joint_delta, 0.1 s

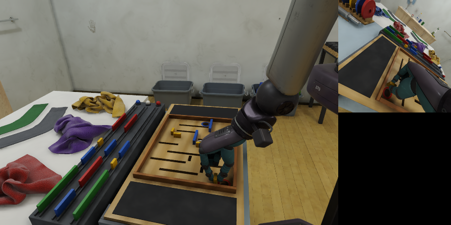R joints -31 50 -18 132 21 -29 26, 426 37 84, 0 4 -100, 92 -39 -1, 0, tips 15 35 124, 16 54 126, 6 44 68, -10 41 61, -21 40 55. Torso joints 770. Base. Camera 561 451 481, -7 -89 -45, -99 11 -6

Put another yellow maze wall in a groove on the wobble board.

R471516489499532492490501t501506498i501493498m500500501r500499500l500500500 B500500500
